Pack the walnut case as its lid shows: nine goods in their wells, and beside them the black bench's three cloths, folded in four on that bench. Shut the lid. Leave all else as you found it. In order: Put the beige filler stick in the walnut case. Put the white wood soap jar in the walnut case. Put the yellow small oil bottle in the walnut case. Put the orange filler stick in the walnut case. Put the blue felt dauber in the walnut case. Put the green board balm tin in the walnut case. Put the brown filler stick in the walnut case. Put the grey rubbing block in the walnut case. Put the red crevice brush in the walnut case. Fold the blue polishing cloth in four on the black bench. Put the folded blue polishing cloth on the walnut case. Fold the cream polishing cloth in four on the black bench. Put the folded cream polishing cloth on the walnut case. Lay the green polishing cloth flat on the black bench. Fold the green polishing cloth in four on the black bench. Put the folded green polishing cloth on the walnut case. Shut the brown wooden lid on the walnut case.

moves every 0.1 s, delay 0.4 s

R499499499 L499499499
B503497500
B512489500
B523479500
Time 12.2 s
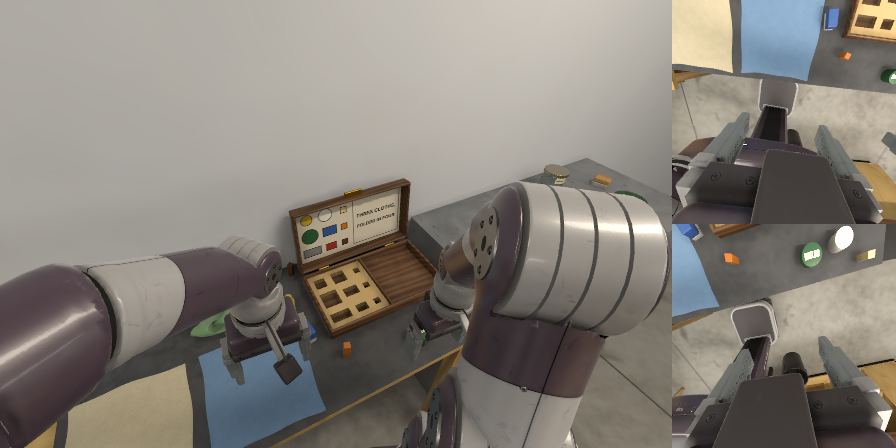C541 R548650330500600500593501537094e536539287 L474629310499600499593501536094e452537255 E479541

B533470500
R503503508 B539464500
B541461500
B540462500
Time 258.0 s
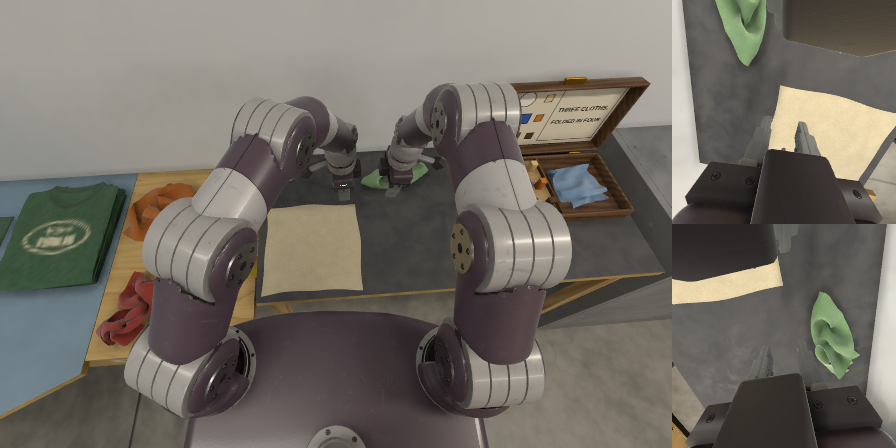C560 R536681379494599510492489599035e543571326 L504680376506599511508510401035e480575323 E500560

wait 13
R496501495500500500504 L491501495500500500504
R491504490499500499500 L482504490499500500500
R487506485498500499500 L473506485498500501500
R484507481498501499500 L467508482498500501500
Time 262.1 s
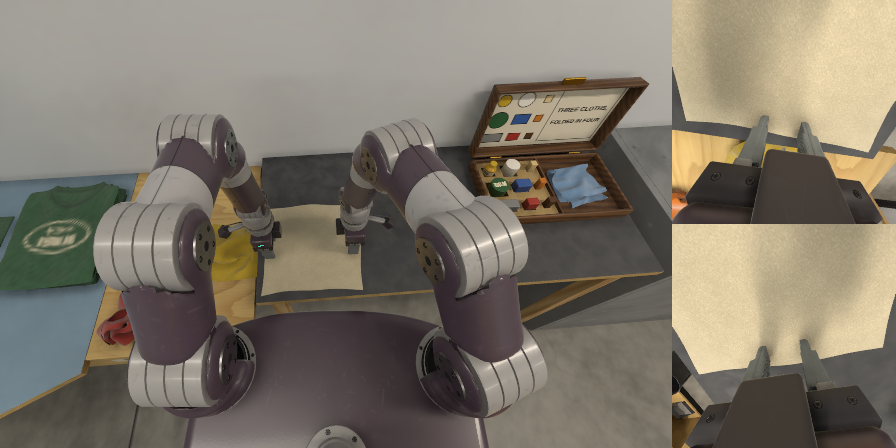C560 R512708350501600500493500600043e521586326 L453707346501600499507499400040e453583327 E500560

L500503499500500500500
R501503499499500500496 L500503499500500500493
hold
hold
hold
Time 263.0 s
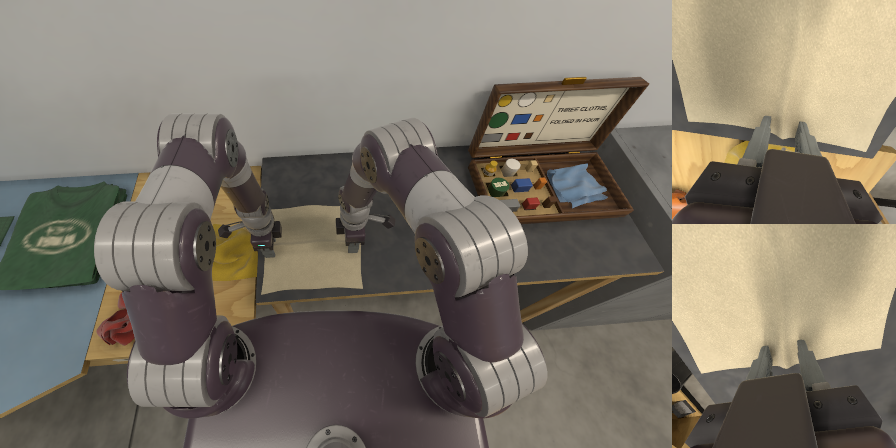C560 R512708350501600499493501600037e522586326 L453707346500600499507499400037e453583327 E500560

hold
hold
R501503499500500500492 L500503499500500499492
hold
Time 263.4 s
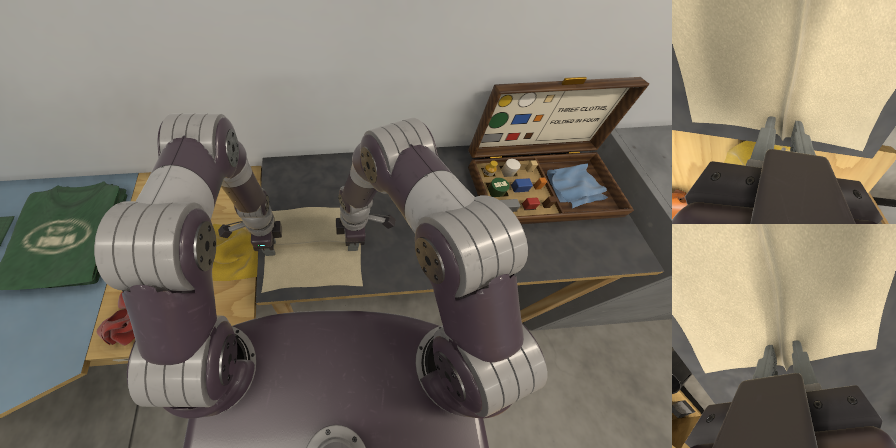C560 R512708351501600499493501600025e522586326 L453707346500600499507499400025e453583327 E500560

hold
R501503498
R501503498500500500493 L501503499500500500493
hold
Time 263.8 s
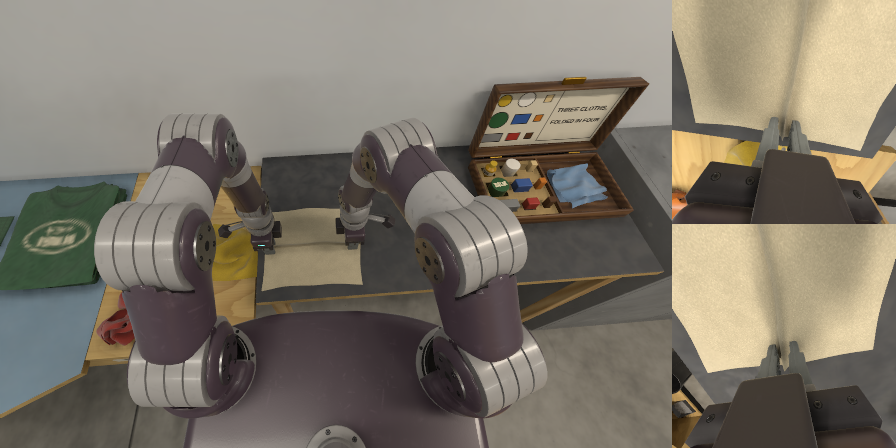C560 R512708351501600499493501600017e521586326 L453707346501600499507499400017e453583327 E500560

hold
hold
R501503499499500500496 L500503499500500500496
hold
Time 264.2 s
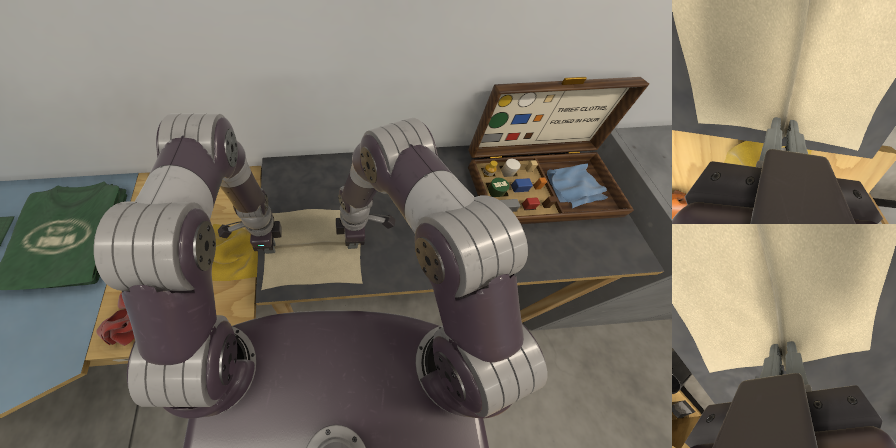C560 R512708350501600499493501600011e522586326 L453707346501600499507499400011e453583327 E500560

hold
hold
R501503499500500500495 L501503499500500500495
hold
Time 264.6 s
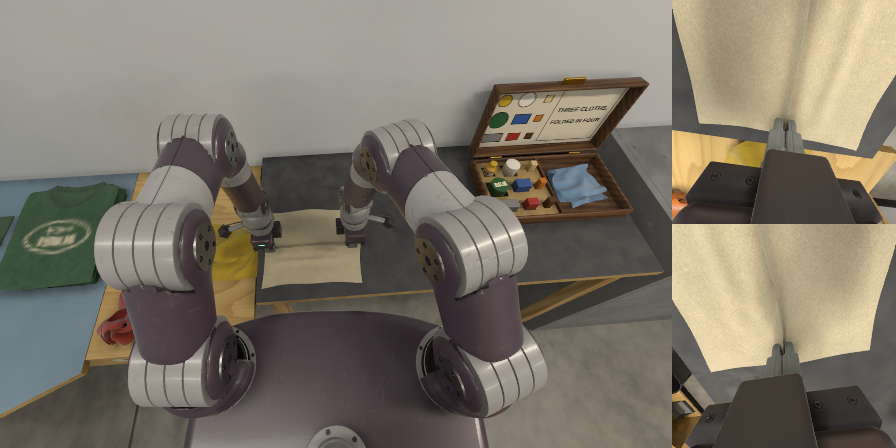C560 R512708350501600499493501600005e522586326 L453707346500600499507499400005e453583327 E500560

hold
hold
hold
hold
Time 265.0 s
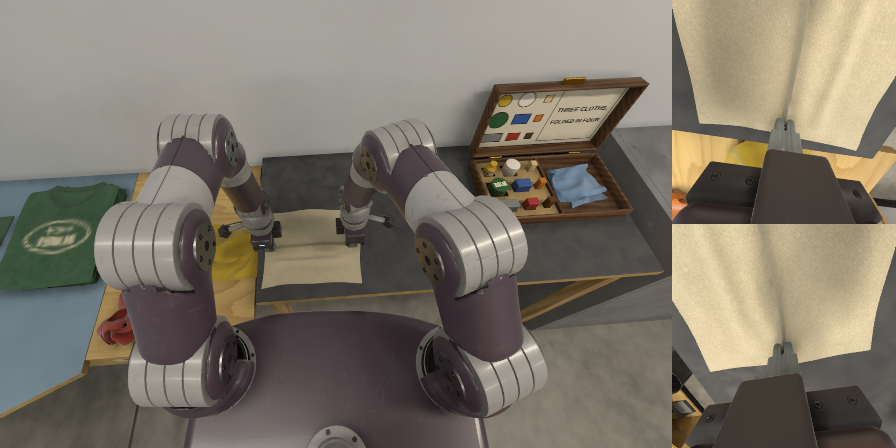C560 R512708350501600499493501600002e522586326 L453707346500600499507499400002e453583327 E500560

R500496499 L501496499
R500490499501501500500 L501490499
R500485499 L501485499501500500500
R500483497 L501482498501501500500
R501480495500502500500 L501480499501502500500
R501478495500503500500 L502479502500503500500
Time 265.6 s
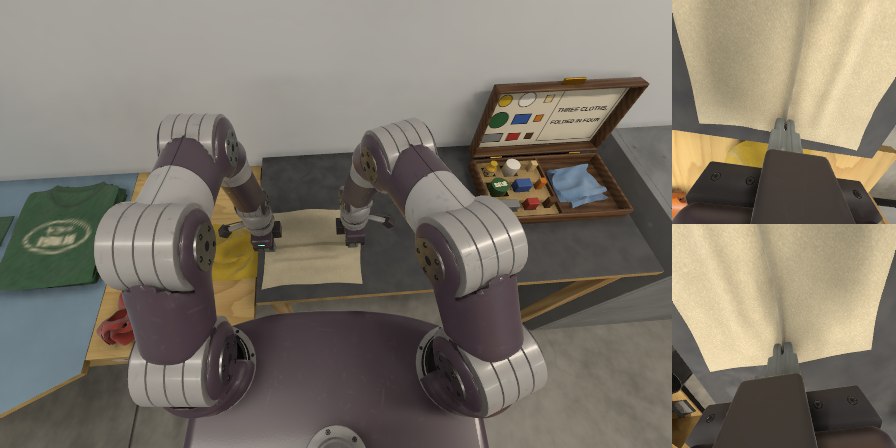C560 R512708350501600499493501600002e522585326 L453707346500600499507499400002e453582327 E500560

R501476494500504500500 L502476503500505500500
R501473493500506500500 L502472504500506500500
R502472492500506500500 L501471503500506500500
R502472491499506500500 L502472504499506500500
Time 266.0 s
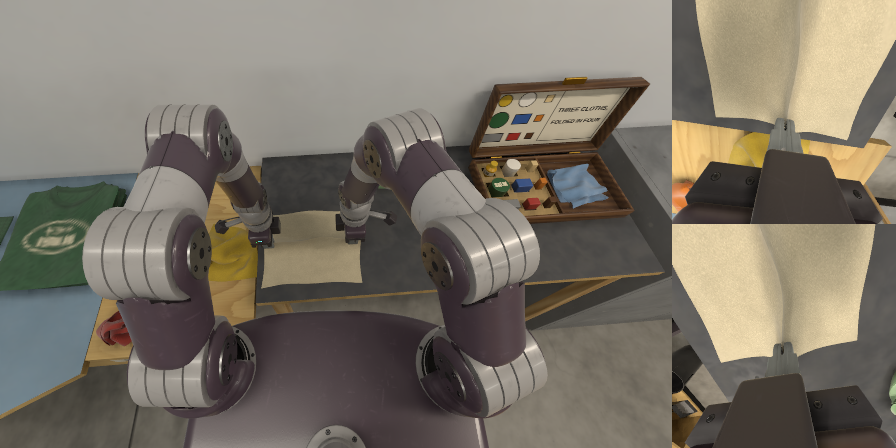C560 R512701349501600500495500600002e522578323 L454699346501600501506501400002e453576323 E500560

R501476489499507500500 L503476505499507500500
R499481489500509500500 L504481507500509500500
R499486487500511500500 L505485508500511500500
R499489485499512500500 L505488509500512500500
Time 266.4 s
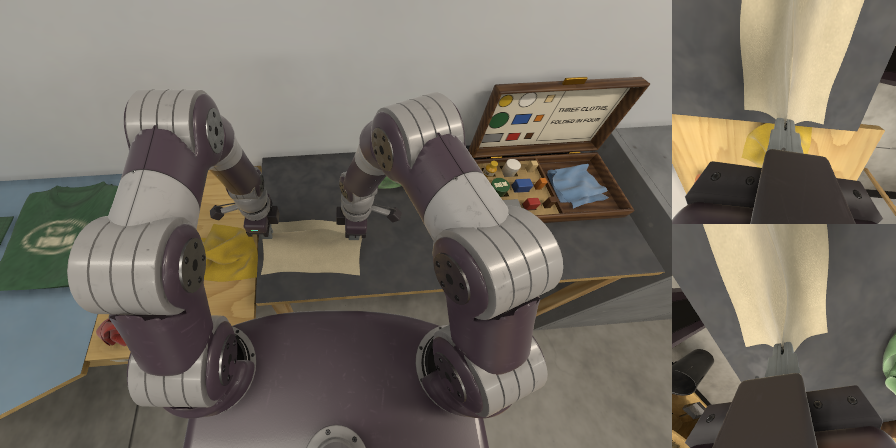C560 R512689347501600501503499600002e524568317 L454688348501600501497501400002e454567319 E500560

R499490484499513500500 L506490509500513500500
R498491484500513500500 L506491509500513500500
R498491484500513500500 L506491508500513500500
R498491484499513500500 L506490509501513500500
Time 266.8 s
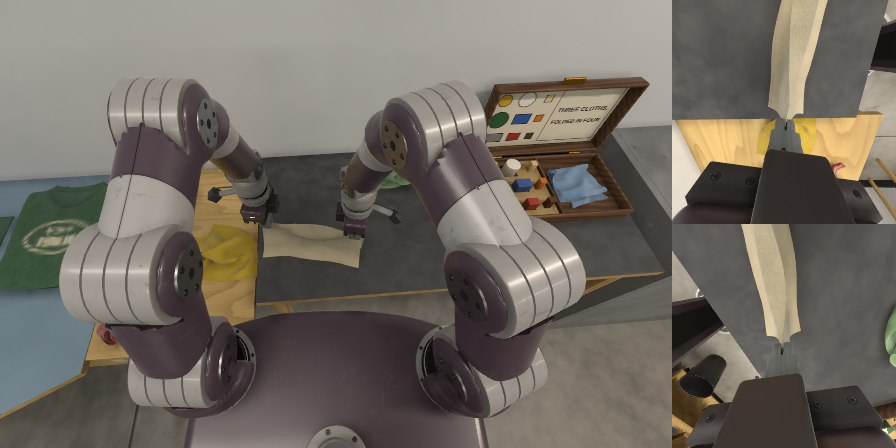C560 R512680341501600500518499598002e525560310 L456679351501600500482500402002e455561316 E500560

R498492485499512500500 L506491508501512500500
R497493485500513501500 L507493508500512500500
R497495486500513501500 L508496509500513500500
R496498486500513500500 L509498508500513500500
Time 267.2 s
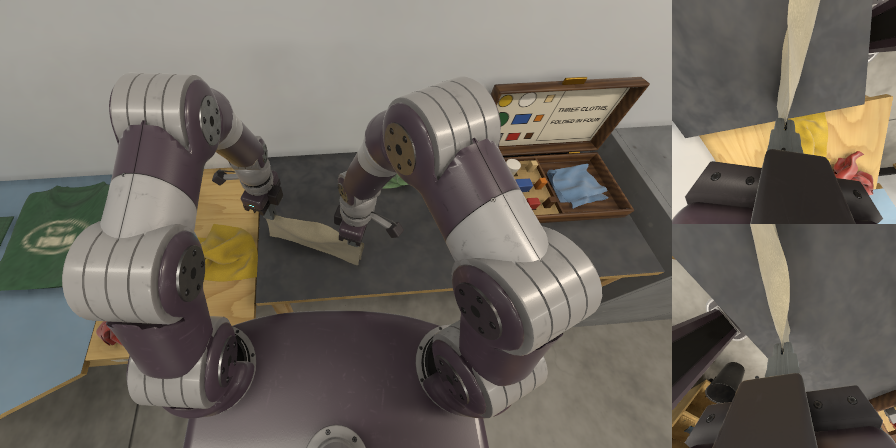C560 R511676336501600500535499594002e525556306 L458676355501600500465500406002e456560316 E500560

R495500487500513500500 L510499508501513500500
R494502487499513500500 L510501507501513500500
R495503489499512500500 L510502507500513500500
R496503490500511501500 L509503507500512500500
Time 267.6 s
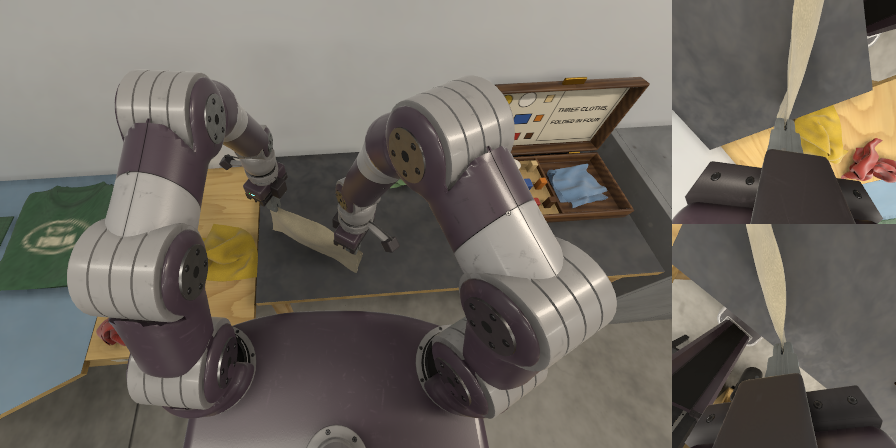C560 R510674330501600500552500585002e525553302 L461673360501600500448500414002e457560317 E500560

R498504493500509501500 L509504507501509500500
R500505496500506500500 L508505505501506500500
R503507499500503500500 L508507505
R505510503 L508510505
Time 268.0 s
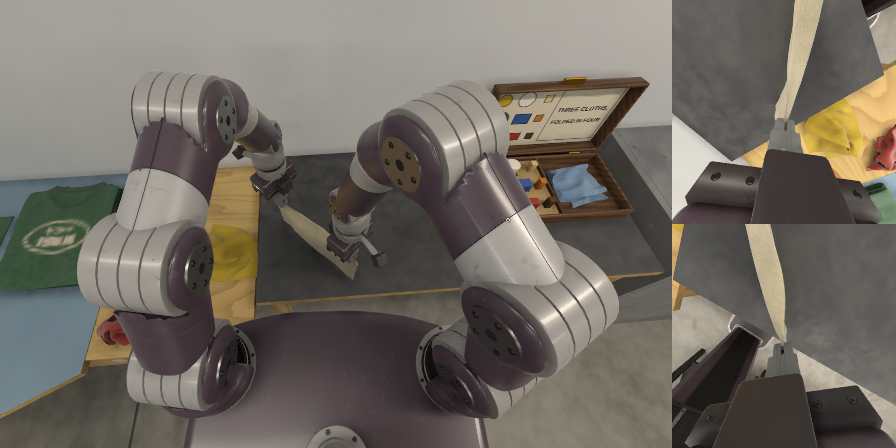C560 R508674325501600499568500574002e523553300 L465673363501600499432500426002e460563319 E500560

R507512506 L509511507
R509513507 L509512507
R510513507 L510513508
R510513508 L510514508
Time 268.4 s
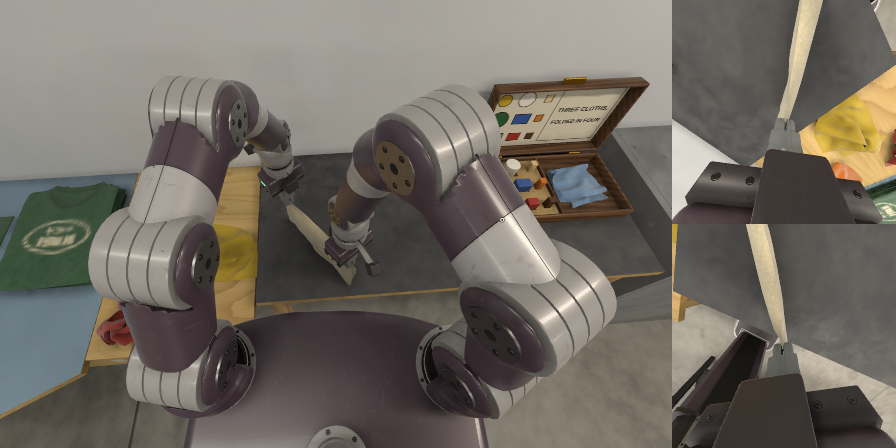C560 R507677323501600499575500567002e522555301 L468676366501600500426500433002e462566321 E500560

R511513508 L510513507
R511514508 L511513507
R511514508 L511514508
R510513509 L510514508
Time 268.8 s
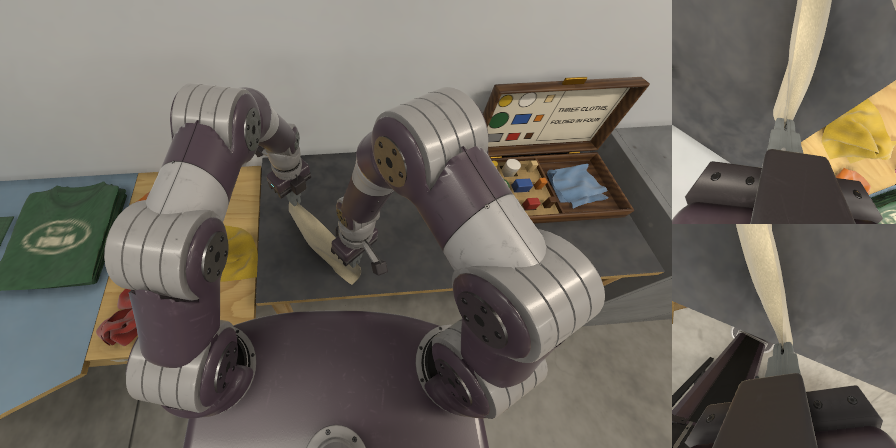C560 R511683326500600499575500567002e523559306 L472682370501600500426500433002e464571325 E500560

R510513509 L510513508
R510513508 L511513508
R510513507 L510512508
R510511508 L509511508
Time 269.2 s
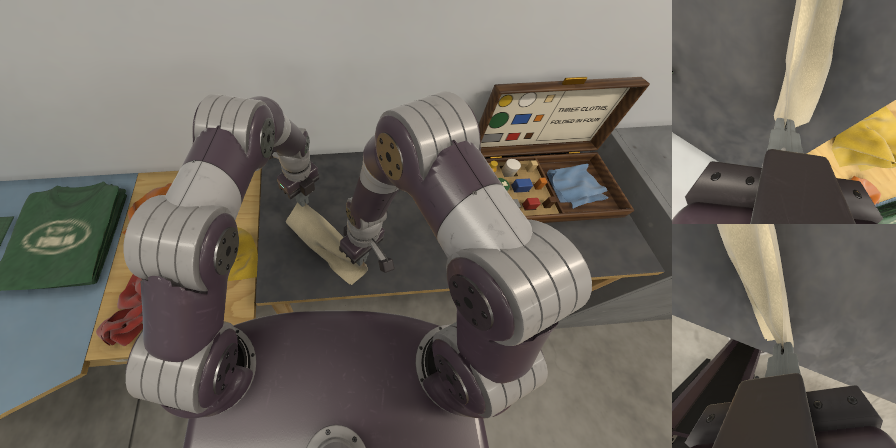C560 R516690331500600499575500567002e525566313 L477689374500600500426500433002e468580329 E500560

R510510507 L510510507
R510510508 L510510507
R509511507 L509510507
R509510507 L509510507
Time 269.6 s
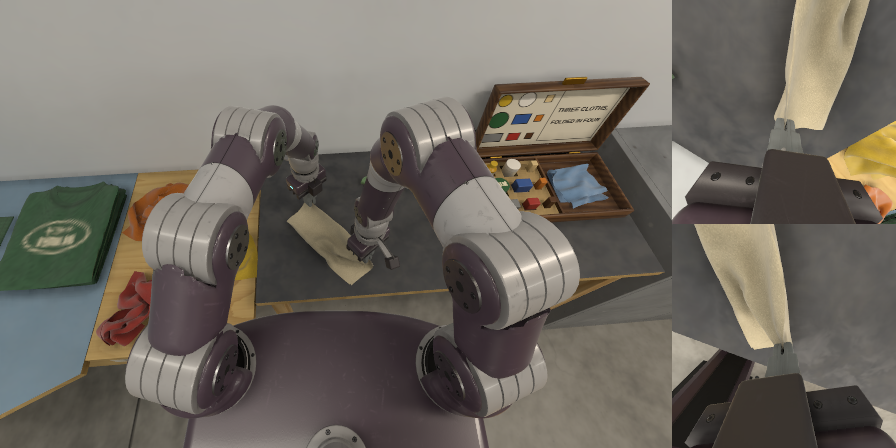C560 R520696334500600499575500567002e527571317 L481695378500600500426500433002e470587332 E500560

R509509508 L509510507
R509509507 L509509507
R509508507 L509507507
R509507507 L508507506
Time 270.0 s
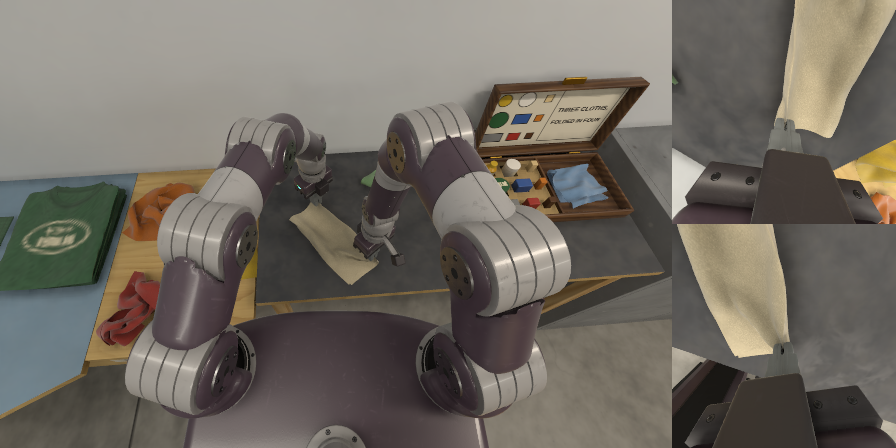C560 R524700338500600499575500567002e529575320 L485699381500600500426500433002e472592333 E500560

R508506506 L508506506
R507505505 L507506505
R504503503 L504503502
hold
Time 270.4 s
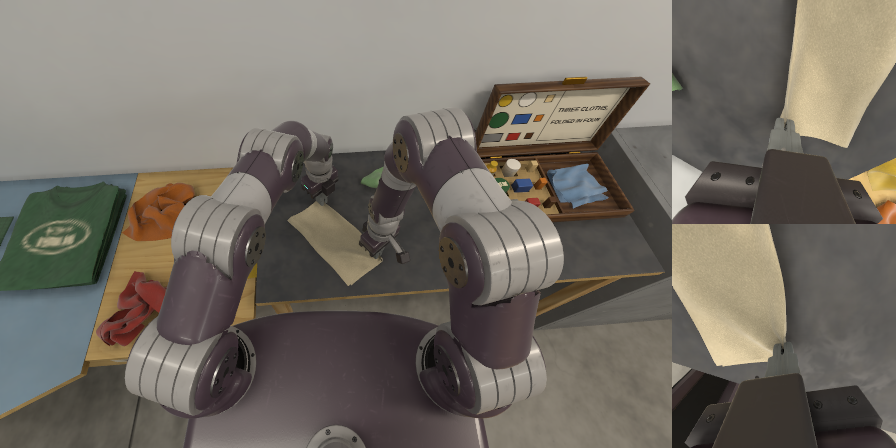C560 R528705341500600499575500567002e532579323 L489704384500600500426500433002e474599335 E500560

hold
hold
R502500501500500500514 L502500502500500500515
R504499503500500500523 L504499504500500500523
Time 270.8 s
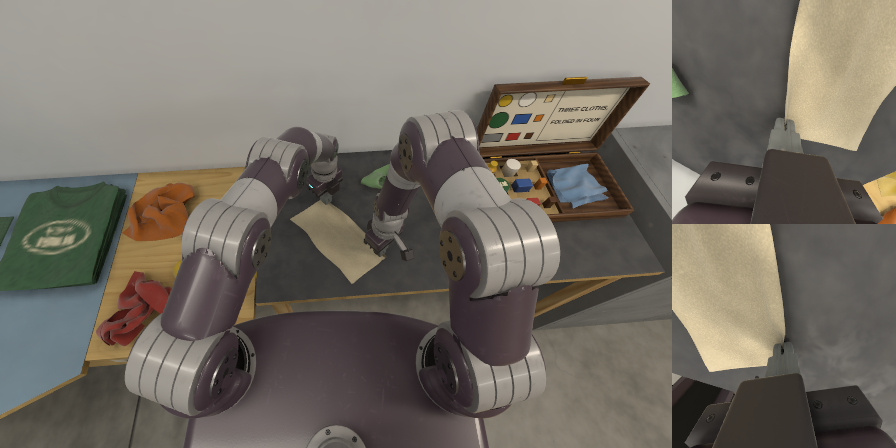C560 R530707344500600499575501567002e534582325 L491706387500600500426500433002e476604335 E500560

R505499504 L505499504
R505497504500500499507 L505497502500500500507
R504494502 L503494501
R502491502501499500504 L500491498500499500503
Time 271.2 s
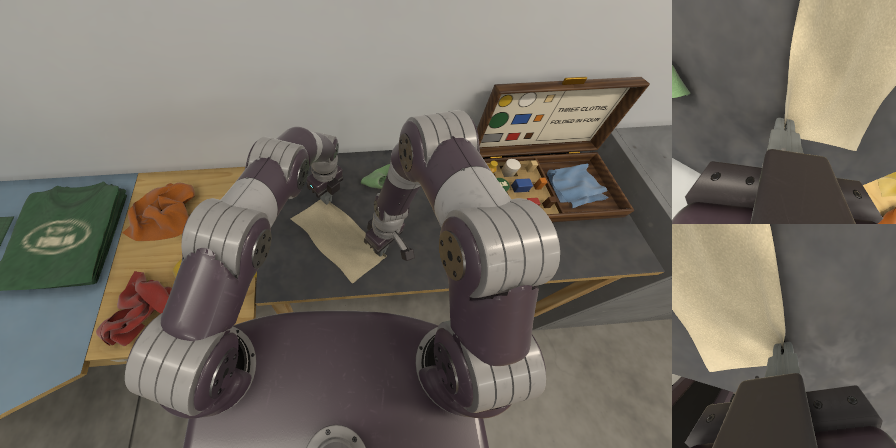C560 R531707344500600499575500567024e535582326 L492706388500600500426500433023e476606336 E500560

R500488502501497500500 L497487495500497500500
R500485502500495500500 L495485493500495500500
R499488503500493500500 L495488490500493499500
R498492505500490500503 L495492487500490499504
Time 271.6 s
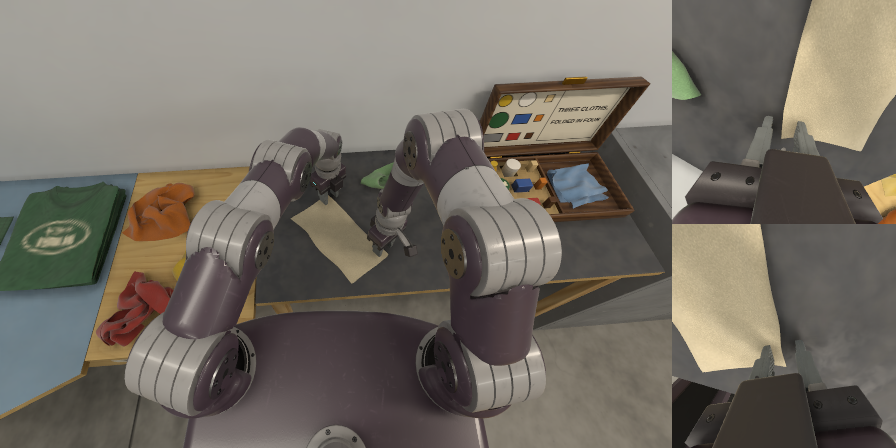C560 R533706346501600499574500567036e536580325 L494705389500600500426500433035e477605335 E500560

R496494507500487500500 L495494484499487500500
R496494509500485500500 L494494481499485500500
R496494510500484500500 L493494479499484500500
R495494510500483501504 L493494479499483500504
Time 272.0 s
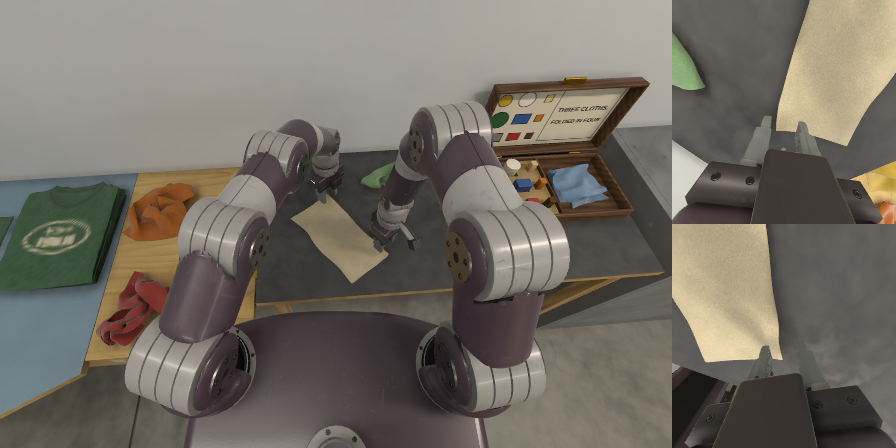C560 R533701347501600500570500572036e536577324 L492700386501600500431501428035e476599335 E500560

R495494509500483501500 L493494479500483499500
R496494511501483500500 L493494478500483499500
R496495510501483500500 L493494478499483500500
R495495509501484500503 L494495479499484500503
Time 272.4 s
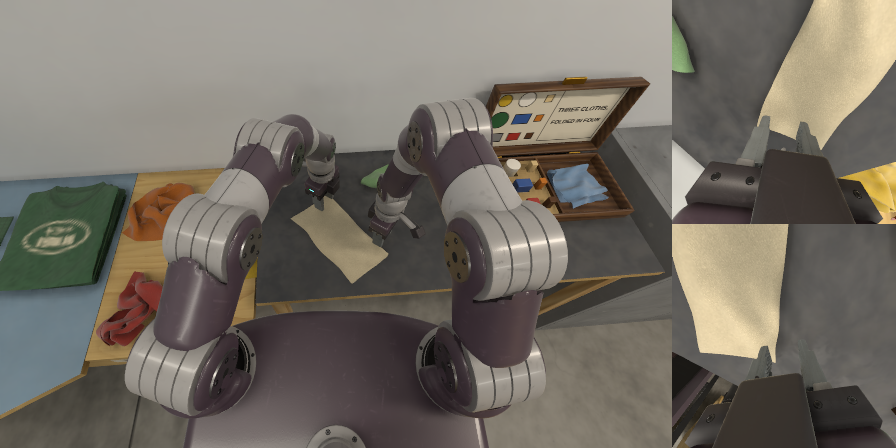C560 R531699351500600500552500585039e536576325 L490698379501600500448501414039e475591332 E500560

R493495508500484500500 L496496481499484499500
R492497507500483501500 L498498482499483499500
R490500506500483501500 L500500483499483500500
R489501504501484500500 L502501485500484500500
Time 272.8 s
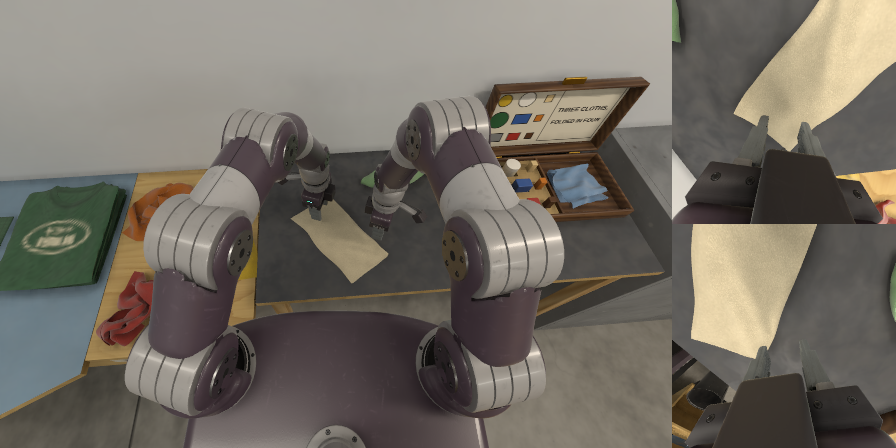C560 R530697356500600500529500596043e536576326 L487696370502600501472501404043e474583328 E500560

R489501503501484500500 L503502485500484499500
R488501504500483501505 L503502485499483499505
R488502503500483501500 L503501486500483499500
R488502503500484500500 L503502485500484499500
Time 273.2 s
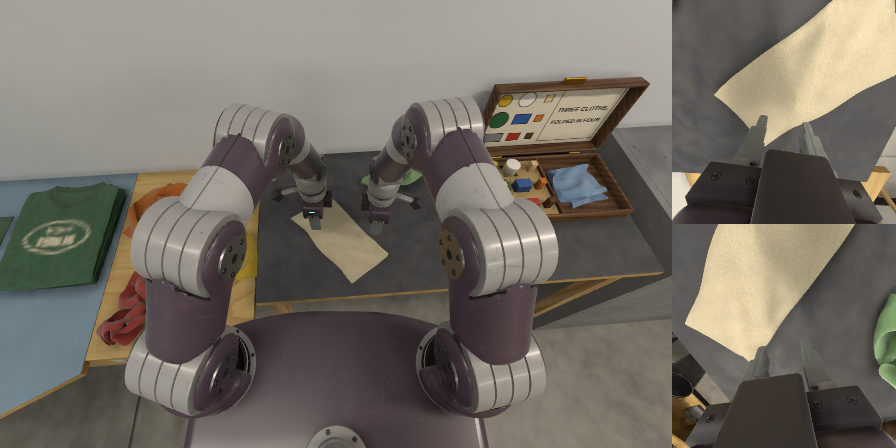C560 R526696360499600499503501600046e534577326 L486695362502600501497501400046e474579325 E500560

R488501504500483500500 L503502485500484500500
R488501504500483501500 L503502486500484500500
R489502504501484501500 L504503486499483499500
R490504503501484500503 L505503488500483499500
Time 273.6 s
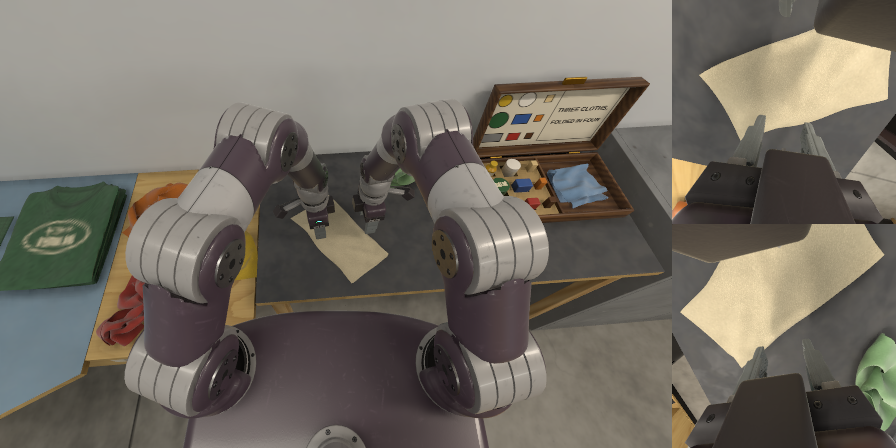C560 R520697362498600499475500597051e530579327 L488696355503600502526501403051e475577323 E500560

R491506503500484500500 L505506490500484500503
R492508503500486500496 L505508493499486500500
R494508503501489500500 L505508495499489500496
R496505502501492500500 L504506496500493500500
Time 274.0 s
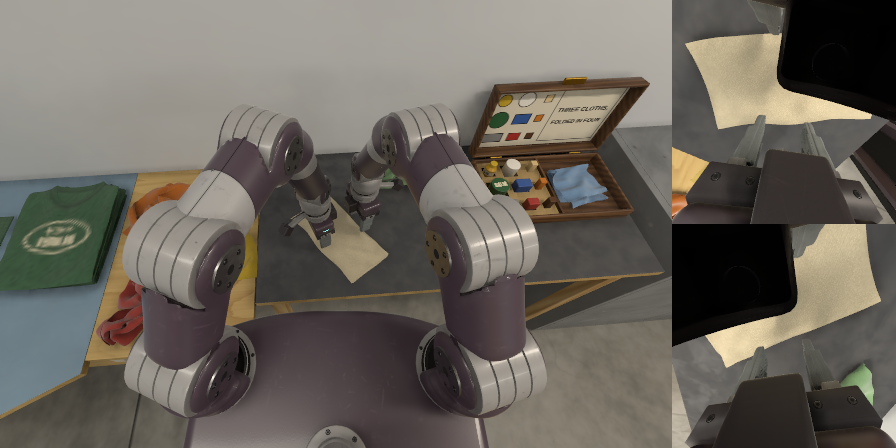C560 R516698364498600499454500589051e528581328 L489697350503600502546500411051e477577321 E500560

R498502500 L502502497500496500500
hold
L500499499
R500499499500500500500
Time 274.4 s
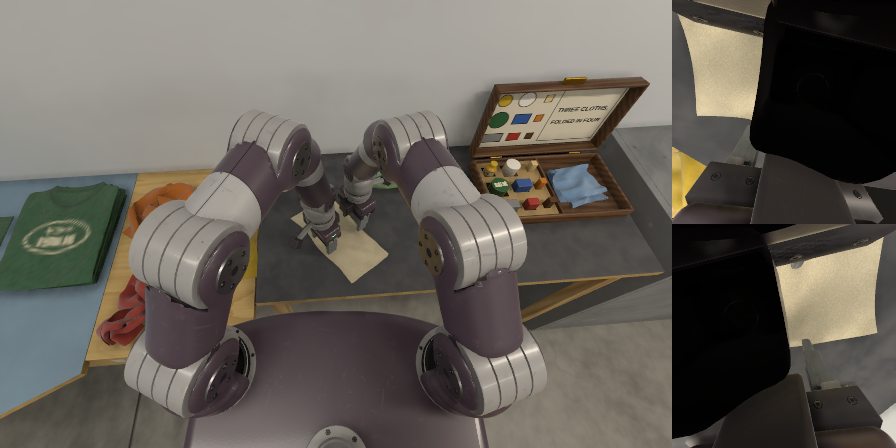C560 R513702365499600499435500576050e525586329 L491701347502600502565500424050e480579321 E500560

hold
hold
R500503498 L498503500
R500507497500500499500 L496507501
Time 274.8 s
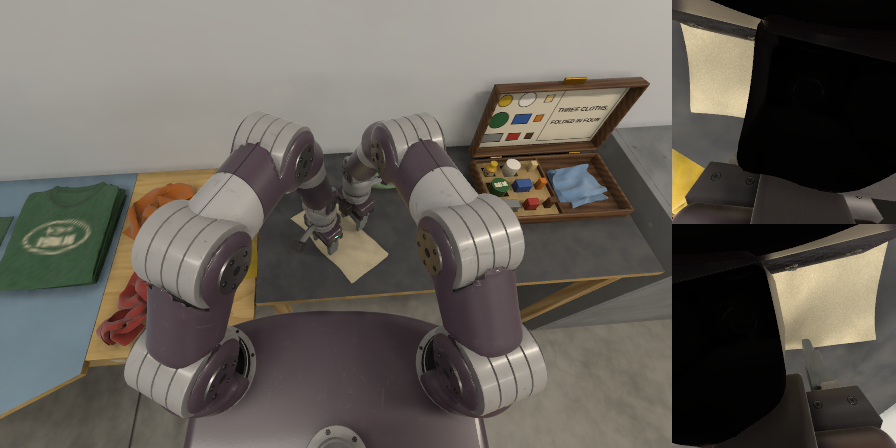C560 R512703366499600499434500575050e525586329 L492702347502600502567500426050e480579321 E500560

R500508497 L495508501
R500507498 L496507501
R501506498 L498506500500500500500
R501505499 L499506499
R500505499 L500505499
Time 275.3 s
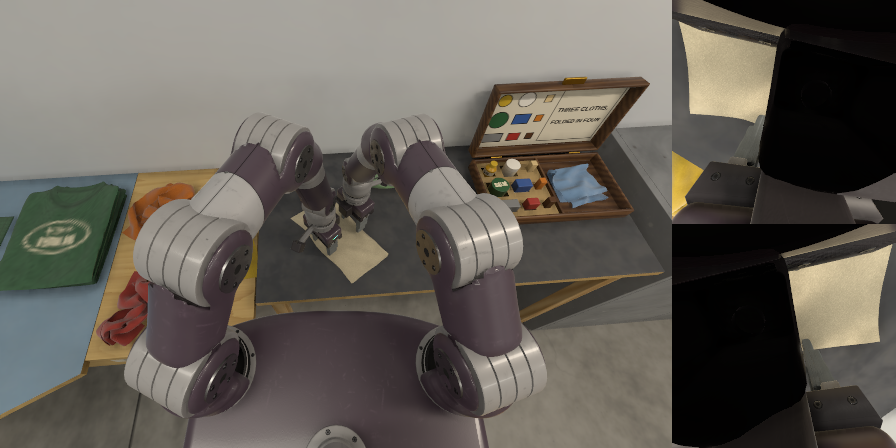C560 R512705365499600498434501575050e525588330 L491704347502600502567500426050e479582323 E500560

R500505499 L500504499
L500503499
R500502499500500499500
hold
